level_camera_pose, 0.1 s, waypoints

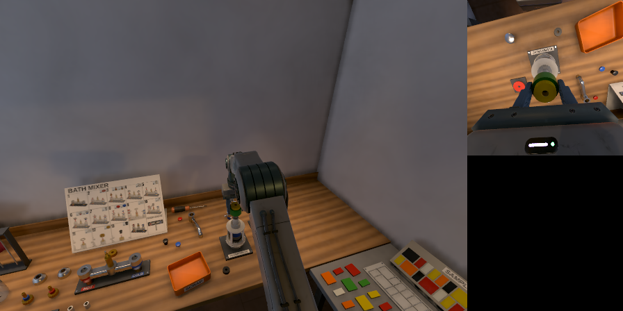R 9 606 690, -1 100 0, -98 -1 -19, 51. Base. Camera 839, 0 45 89, 100 0 0
R502652422499600500402499481051 B500500500

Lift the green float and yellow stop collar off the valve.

R504646419499600500402499480045
